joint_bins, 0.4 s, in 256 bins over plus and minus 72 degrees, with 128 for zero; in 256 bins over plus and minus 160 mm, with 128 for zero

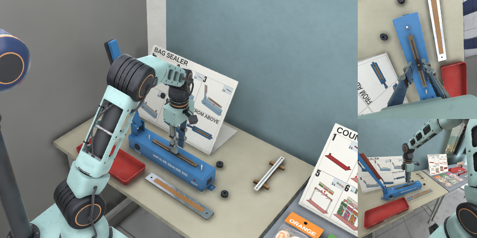R joints 18 26 28 104 -14 54 -71, 500 33 112, -1 0 -100, -100 5 1, 27. Torso joints 285. Base. Camera -425 -657 1143, 63 47 -62, 61 -80 1

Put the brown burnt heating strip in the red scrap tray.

127 131 127 130 126 123 130 51 128 128 128 128
